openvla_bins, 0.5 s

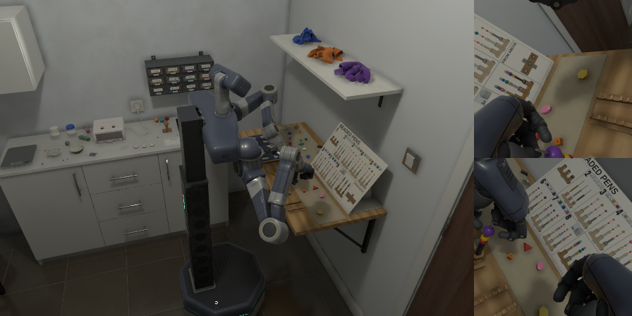R 278 106 1598, 0 82 57, 70 -41 59, 13, tips 17 27 106, 18 66 108, 6 43 74, -10 40 66, -21 39 59. L 256 78 1779, 0 82 57, -91 -24 34, 15, tips 17 -26 107, 17 -69 107, 6 -43 74, -10 -41 66, -21 -39 59. Base. Camera 2062, 0 -82 -57

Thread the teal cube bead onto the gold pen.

128 128 128 128 128 128 35 128 128 128 128 128 128 128 128 128 128 128 128 128 128 128 131 99 121 126 120 121 35 128 126 127 128 129 128 128 128 127 128 128 128 128 128 128 128 128 128
